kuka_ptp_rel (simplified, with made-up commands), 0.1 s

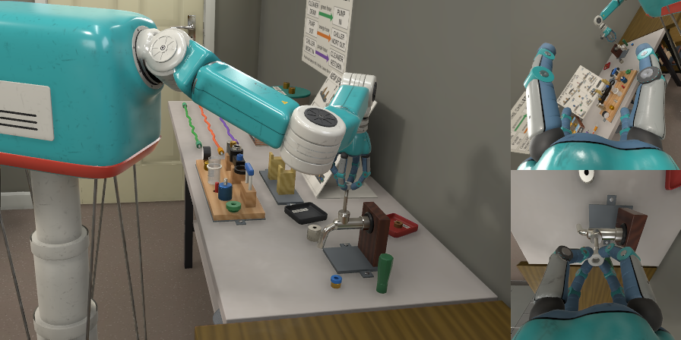R joints -35 66 37 112 -106 97 -77, 205 -609 1087, 1 0 -100, -27 -96 0, 16, tips 0 -14 122, 14 0 122, 0 15 122, -15 0 122. L joints 35 34 0 92 -57 90 -147, 438 187 1301, -18 -98 -7, -98 18 -4, 126, tips 0 73 123, 73 0 123, 0 -73 123, -73 0 123. Torso joints 640. Base. Camera -998 -710 1561, 90 24 -36, 27 -96 5

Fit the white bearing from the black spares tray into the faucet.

R: PTP_REL {A1 0.30, A2 -0.20, A3 -0.98, A4 -0.46, A5 -0.53, A6 -0.68, A7 -0.22}
R: GRIP(0.6)
L: PTP_REL {A1 0.07, A2 -0.04, A3 -0.06, A4 -0.05, A5 -0.06, A6 -0.03, A7 0.01}
